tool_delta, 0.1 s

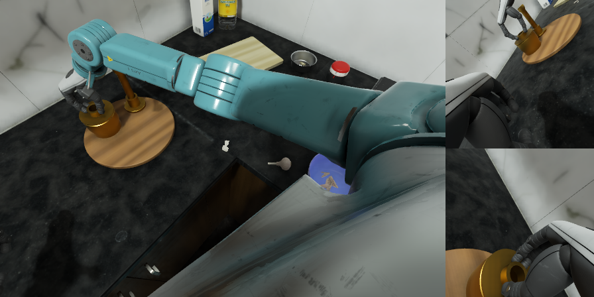R -354 440 410, -1 100 1, -98 -1 20, 29, tips 14 24 124, 21 67 125, 4 69 125. L -404 461 41, -4 98 17, 18 18 -97, 18, tips 17 -24 106, 17 -70 108, 6 -44 74. Base. Head -37 57. Camera 542, 0 84 54, 100 0 0

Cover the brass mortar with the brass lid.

R500499501500500500485t501525492i500485495m500491497 L500500500500500500501t500500500i500500499m500500500 B500500500
